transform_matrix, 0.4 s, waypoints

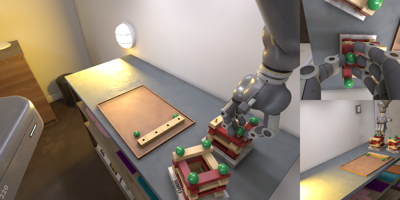R 675 95 154, -4 9 -100, -43 90 10, 20, tips 0 -21 175, 30 15 177, 0 23 179, -30 15 177. Base. Camera 366 -195 531, 12 79 -60, 98 -20 -6
matrix: -0.902 -0.430 -0.040 0.675 -0.432 0.898 0.089 0.095 -0.002 0.097 -0.995 0.154; gripper: 0.020; thumb: 0.000 -0.021 0.175; index: 0.030 0.015 0.177; middle: 0.000 0.023 0.179; ring: -0.030 0.015 0.177
base: 0.000 0.000 0.000

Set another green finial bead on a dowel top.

matrix: -0.902 -0.430 -0.039 0.675 -0.432 0.897 0.089 0.095 -0.003 0.097 -0.995 0.149; gripper: 0.005; thumb: 0.000 -0.015 0.173; middle: 0.000 0.013 0.176; ring: -0.030 0.015 0.176
